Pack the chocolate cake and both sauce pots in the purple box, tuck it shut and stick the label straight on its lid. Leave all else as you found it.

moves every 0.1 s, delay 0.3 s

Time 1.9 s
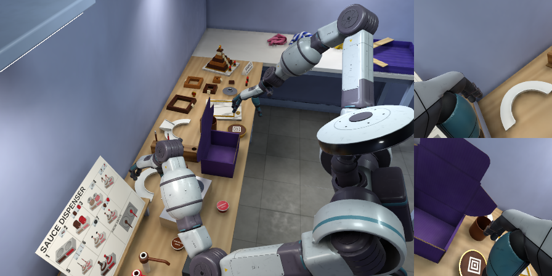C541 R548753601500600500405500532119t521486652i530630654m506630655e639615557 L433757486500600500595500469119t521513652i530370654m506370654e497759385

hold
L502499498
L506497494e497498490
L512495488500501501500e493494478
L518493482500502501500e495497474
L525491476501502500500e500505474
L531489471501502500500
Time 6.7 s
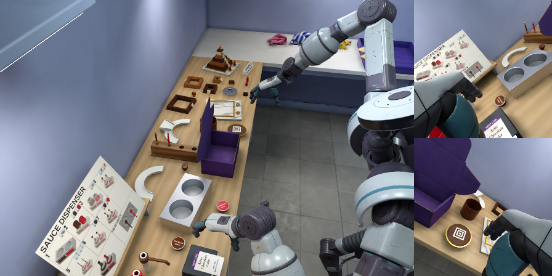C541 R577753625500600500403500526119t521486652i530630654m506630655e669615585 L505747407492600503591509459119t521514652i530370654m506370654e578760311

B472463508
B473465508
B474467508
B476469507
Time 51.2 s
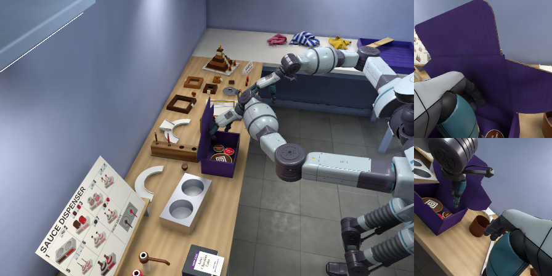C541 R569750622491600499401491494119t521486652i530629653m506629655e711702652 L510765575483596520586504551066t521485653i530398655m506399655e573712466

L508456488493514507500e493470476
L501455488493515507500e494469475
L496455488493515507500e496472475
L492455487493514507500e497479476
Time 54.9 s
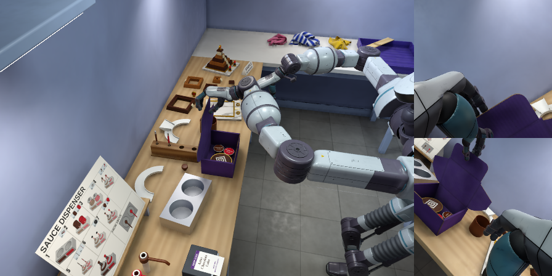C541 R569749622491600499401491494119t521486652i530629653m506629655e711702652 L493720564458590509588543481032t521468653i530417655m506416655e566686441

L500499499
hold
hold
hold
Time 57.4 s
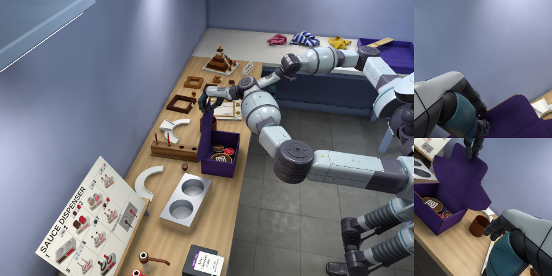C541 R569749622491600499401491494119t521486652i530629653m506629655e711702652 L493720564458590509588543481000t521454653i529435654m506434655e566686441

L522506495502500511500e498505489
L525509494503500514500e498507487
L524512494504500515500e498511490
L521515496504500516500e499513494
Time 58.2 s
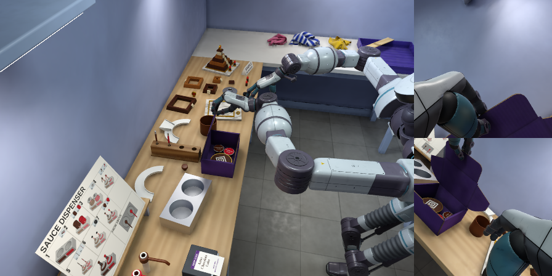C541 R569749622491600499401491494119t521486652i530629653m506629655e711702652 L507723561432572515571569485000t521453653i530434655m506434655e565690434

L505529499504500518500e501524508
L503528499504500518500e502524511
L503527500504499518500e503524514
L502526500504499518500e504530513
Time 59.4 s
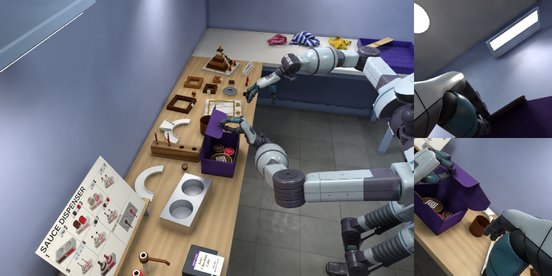C541 R569749622491600500401491494119t521486652i530629653m506629655e711702652 L513743560402509520509600498000t521454653i530433655m506433655e569721442

R495500501497501500500t500502501m500498500 L497503501500500497500t501492498i499505499m500503499
R489499502494503501500t500506501i500496501m500494499 L496501501499500495500t500499500i499500500m500501500
R482497503490506502500t500509501i500493501m500491499 L494498502498500493500t500501500i500499500m500499500
R477496504487508503500t500511501i500492501m500489500 L493494501499501491500
R475495504485508503500t500511500i500491500m500489500 L498490498500501490500t500500499i501500499m500499499
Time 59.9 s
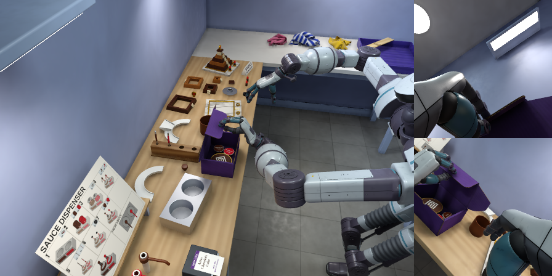C541 R569749621491600498401491495119t521487652i530629653m506629655e710702652 L513743560403509520509600498000t521454653i530433655m506433655e569721442

R474494504485508503500t500508500i500491500m500489500 L506488494502502488500t500501500i500499500e497490484
R474494504485509504500i500490500m500489500 L516487487505503486500t500505500i500495500m500495500e497492477
R475494504485509504500t500501498i500490500m500489500 L521488480508504485500t500508500i500490499m500490499e497495470
R475495503485509504500t500504500i500489500m500489500 L516492474509504484500t500510500i500488499m500487499e499501464
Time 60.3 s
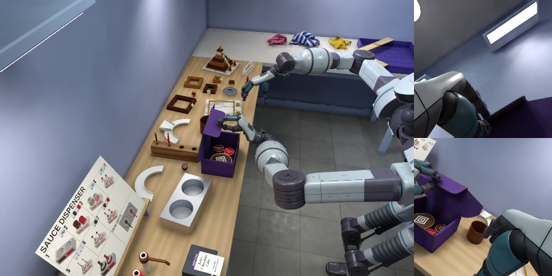C541 R559747622487597481401488508100t521498655i530620655m506617654e705708652 L511741560404521521520598497004t521455653i530431655m506431655e568719438

R474495503484509504500t500508500i500489500m500489500 L505495470510504484500t500511500i500488500m501485498e501502459
R474495503484509504500t500511500i500489500m500489500 L496499467510504484500t500507500m501488498e503502455
R475496504485509503500t500511500i500489500m500488500 L491503466509504484500t500503500m500492499e504503453
R475496504485509503500t500511500i500489500m500488500 L489502465509504484500e506501452
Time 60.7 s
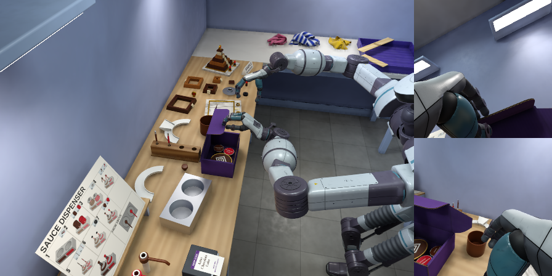C541 R548744623479590461404488523081t521503653i530607654m506603654e698714651 L519736553412538529541591505020t521462653i530423654m506420655e567717426

R475496503485509504500t500511500i500489500m500495500 L489503465510504484500m499501500e509501452
R475495503485510504500t500510500i500495500m500496500 L489502465510504485500m500504500e511498452
R475497502485509503500t500510500i500495500 L489504465509505484500i499501500m500506501e513498451
R471499501487508503500t500499500i500499500m500499500 L488504465509505484500m500506501e514497453
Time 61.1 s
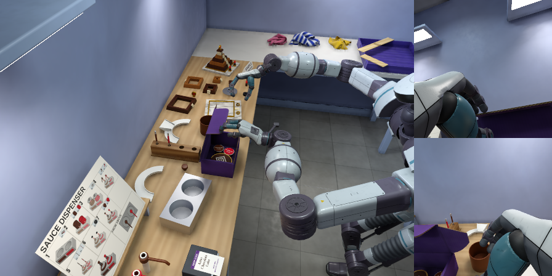C541 R536742623469577444408492539055t521516653i530593655m506589654e691720649 L517737538426553541563577515037t521469653i530415655m506407653e569718406

R467501499489507503500t500502499i500495499m500497499 L487503465510504484500e515494456
R461505496493504502500t500501500i500498500m499499500 L482502467510504484500e516492459
R458508494497502501500t500505500i500499500 L477502468509505484500e516491463
R465509494t500505501 L473502469509505484500e515490467
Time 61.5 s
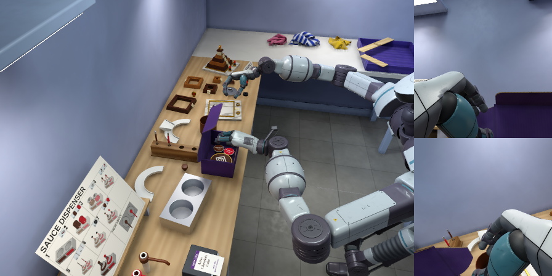C541 R524739623459562434414498552039t521527653i530586655m506585654e683726646 L514739524442561554580557520034t521469653i530415655m506413654e575717385

R476507496t500501500 L469501471509504484500e512488474
R488502498t500504499i500497500m500499500 L467499476509504484500e508487482
Rt500502499i500501500m501500500 L465501482509504485500e503487492
Rt500502500i500501500 L461506495508504487500e495489507
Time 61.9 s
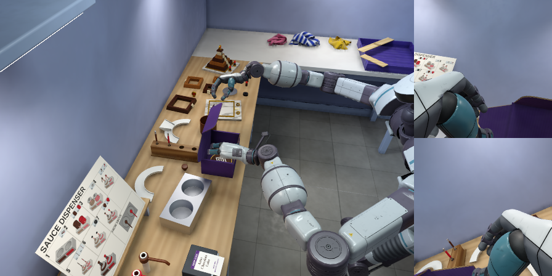C541 R508742620455557431416501554035t522529653i530584654m505584654e668733640 L505741510461564566592533521033t521469653i529416655m506415654e582713369

Rm500501500 L458509509507503489500e487490521
L464510514505502491500
L475508512503501494500
L488502506
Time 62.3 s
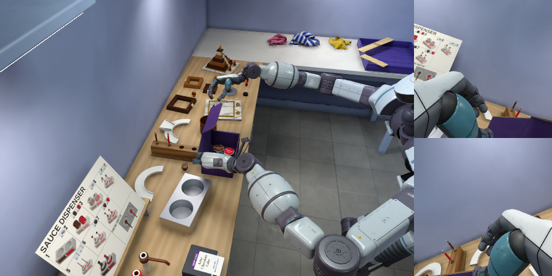C541 R505742620455557431416500555032t522532653i530584654m506584654e665734639 L491741503480560577598509518033t521469653i529416655m506415654e584708366

hold
hold
hold
L499501501
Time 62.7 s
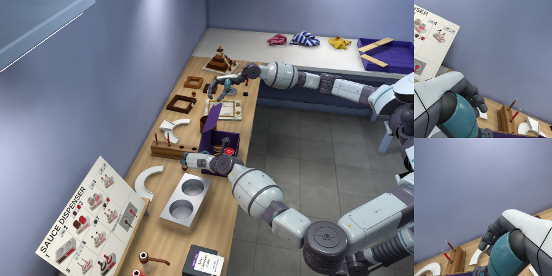C541 R504743620455557431416500555033t522532653i530585654m506585654e665734639 L480744508487557581599499516033t521469653i529416655m506415654e579705374

hold
R500501501 L499501501
R500501501 L499501502
hold
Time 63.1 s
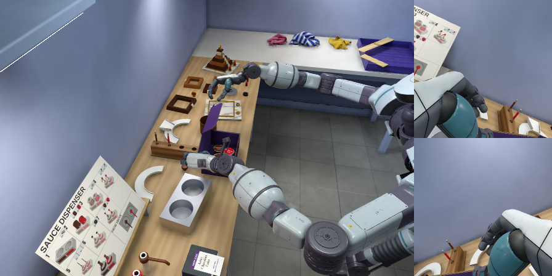C541 R505742620455557431416500555033t522532653i530585654m506585654e665734639 L480744507487557581599499517033t521469653i529416655m506415654e579706374

L500501501
hold
hold
R500502497t500502500i500498500m500497500 L501501502t500498500i500502500m500503500
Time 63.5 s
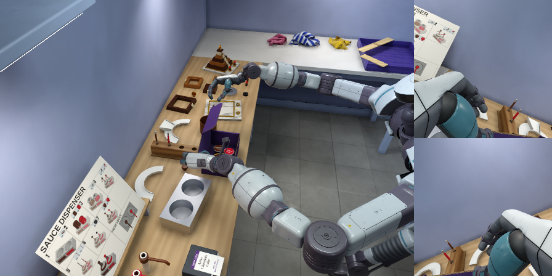C541 R504743620455557431416500555033t522532653i530585654m506585654e665734639 L480744508487557581599499517033t521469653i529416655m506415654e579706374

R499505493t500503500i500499500m500499500 L503504506t500496499i500503499m500501500
R498509487t500506499i500497500m500498500 L504508512t500499500i500502500
R497511483t500501500 L505510516t500498500i500502500m500501500
R497512481t500501500m500499500 L506511517t501493498i500505499m500503499e496508511
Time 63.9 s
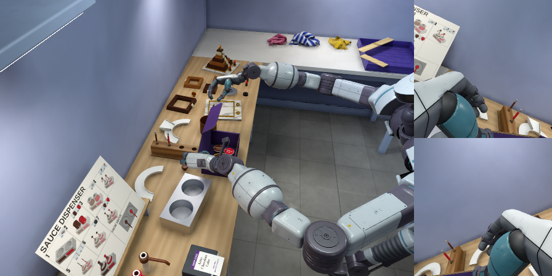C541 R504743620455557431416500555032t522532653i530585654m506584654e665734639 L480744508487557581599499517032t521468653i529416655m506415654e578706374

R498512481t500498500 L506511516t500499500i500501500m500501500e496508511
R499510485 L505508513t500502500i500498500e498508508
R499506490 L503506508e499506506
R499502495 Lt500502501e499502503
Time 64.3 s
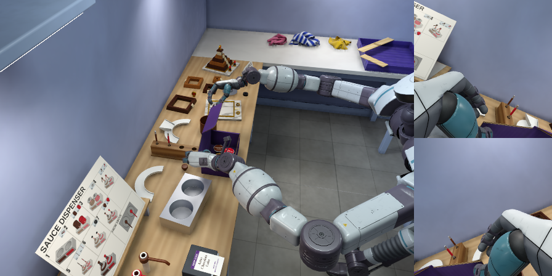C541 R504747613455557431416500555026t522536653i530582654m506582654e664736638 L482749514487557581599499517026t522465653i529419654m506417654e577710378

R500501498500499499500
hold
hold
hold
